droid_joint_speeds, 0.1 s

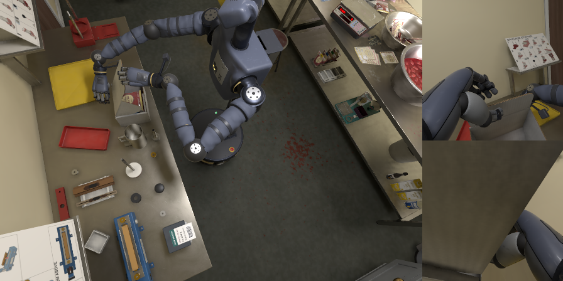R joints 68 28 -73 41 -55 59 97, 693 -177 947, 14 23 -96, 26 93 26, 28, tips 15 25 124, 21 68 125, 4 68 125, -13 69 121, -27 70 109. L joints 83 26 -82 119 15 -60 104, 532 -102 1214, 39 -63 -68, -82 11 -57, 28, tips 15 -25 125, 21 -68 125, 4 -68 125, -13 -69 121, -28 -71 109. Torso joints 776. Base. Camera 493 570 2062, -22 -27 -94, -92 36 11

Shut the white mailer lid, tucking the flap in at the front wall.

[-0.08, 0.18, -0.01, 0.33, -0.02, -0.11, 0.11, 0.71, 0.000, 0.000, 0.000, 0.000, 0.000, 0.000, 0.000, 0.000, 0.000, 0.000, 0.000, 0.000, 0.000, 0.000, 0.000, -0.20, -0.26, -0.07, -0.36, -0.31, 0.14, 0.01, 0.71, 0.000, 0.000, 0.000, 0.000, 0.000, 0.000, 0.000, 0.000, 0.000, 0.000, 0.000, 0.000, 0.000, 0.000, 0.000, 0.001, 0.000, 0.000, 0.00]
